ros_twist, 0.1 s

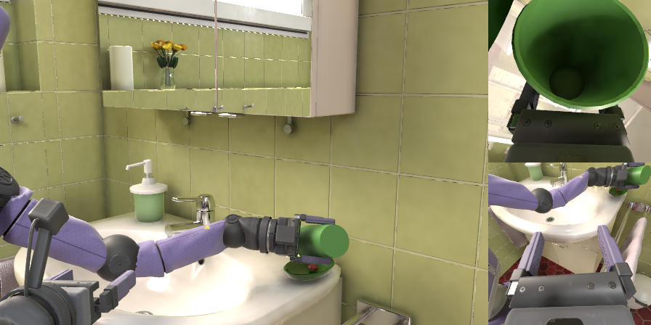R 294 -63 159, 23 97 -7, 97 -23 5, 68. L 632 235 94, 95 -30 -3, 15 40 90, 61. Camera 440 -571 380, 5 98 -17, 100 -5 0

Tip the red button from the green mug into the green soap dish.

right_twist: {linear: {x: 0.000, y: 0.000, z: 0.000}, angular: {x: 0.00, y: 0.00, z: 0.00}}
right_gripper: {position: 0.068}
left_twist: {linear: {x: -0.002, y: 0.013, z: 0.011}, angular: {x: -0.15, y: -0.02, z: 0.00}}
left_gripper: {position: 0.055}
